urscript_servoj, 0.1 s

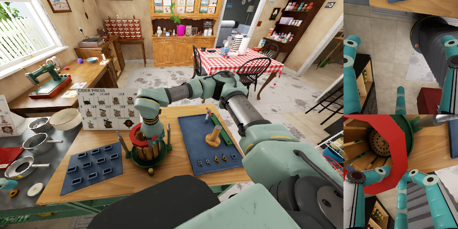R joints 91 26 -93 117 -125 104 33, 421 -61 207, 2 0 -100, -90 -42 -2, 12, tips 0 -28 146, 7 5 143, -3 5 145. L joints 102 79 -69 132 -125 148 -71, 294 381 364, 0 0 -100, 36 -93 0, 142, tips 0 82 147, 71 -41 147, -71 -41 147. Torso joints 429. Base. Head -22 43. Camera 106 -20 673, 67 -27 -69, -37 -93 1
servoj([1.5857, 0.4494, -1.6311, 2.0356, -2.1851, 1.8229, 0.5759]) # right
rq_move(233) # right
set_thumb([0.000, -0.028, 0.146]) # right
set_index([0.007, 0.005, 0.143]) # right
set_middle([-0.003, 0.005, 0.145]) # right
servoj([1.7792, 1.3856, -1.1972, 2.3066, -2.1878, 2.5822, -1.2438]) # left
rq_move(0) # left
set_thumb([0.000, 0.082, 0.147]) # left
set_index([0.071, -0.041, 0.147]) # left
set_middle([-0.071, -0.041, 0.147]) # left
set_torso([0.429])
set_base([0.000, 0.000, 0.0000])
set_head([-0.3773, 0.7532])

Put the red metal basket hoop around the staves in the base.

servoj([1.5519, 0.4524, -1.6524, 2.0420, -2.2241, 1.7906, 0.5820]) # right
rq_move(218) # right
set_thumb([0.000, 0.002, 0.131]) # right
set_index([-0.021, -0.012, 0.118]) # right
set_middle([0.025, -0.015, 0.115]) # right
servoj([1.7791, 1.3864, -1.1968, 2.3073, -2.1872, 2.5818, -1.2436]) # left
set_base([0.000, 0.000, 0.0001])
